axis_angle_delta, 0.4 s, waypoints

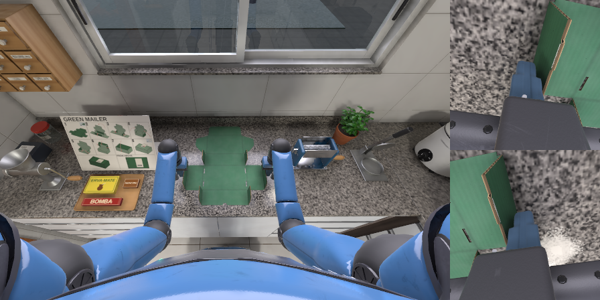R 505 -225 53, 0 3 -100, -1 -100 -3, 0. L 506 214 54, 0 -3 -100, -1 -100 3, 0. Base. Head -1 55. Camera 100 -1 850, 57 -1 -82, -1 -100 0

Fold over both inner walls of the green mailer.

right position: 0.0 -0.9 -1.7; rotation: -1.00 -0.01 0.02 1.5; gripper: 0.1
left position: 0.1 0.9 -1.8; rotation: 1.00 -0.07 0.01 1.7
base: 0.0 0.0 0.0
